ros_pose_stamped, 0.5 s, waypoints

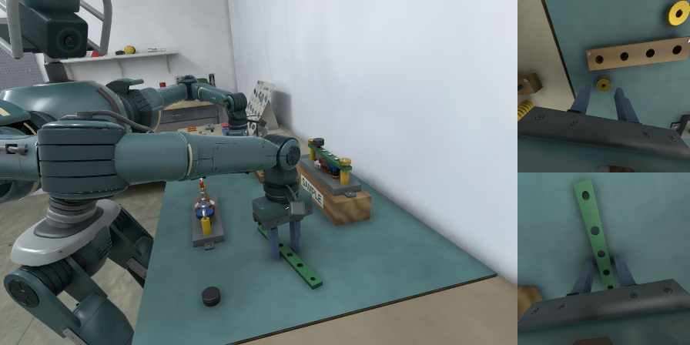R 536 -110 15, 0 0 -100, -81 -58 0, 37. L 344 355 42, 0 0 -100, 3 -100 0, 41. Base. Camera 593 -595 384, -18 91 -37, 98 16 -8
right_pose: {position: {x: 0.5360, y: -0.1095, z: 0.0145}, orientation: {x: 0.889, y: -0.458, z: 0.001, w: 0.001}}
right_gripper: {position: 0.0368}
left_pose: {position: {x: 0.3442, y: 0.3547, z: 0.0419}, orientation: {x: -1.000, y: -0.016, z: 0.002, w: 0.001}}
left_gripper: {position: 0.0410}
base: {forward: 0.0000, left: 0.0000, turn_left: 0.000}

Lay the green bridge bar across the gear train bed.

right_pose: {position: {x: 0.5360, y: -0.1095, z: 0.0155}, orientation: {x: 0.889, y: -0.458, z: 0.000, w: 0.001}}
right_gripper: {position: 0.0000}
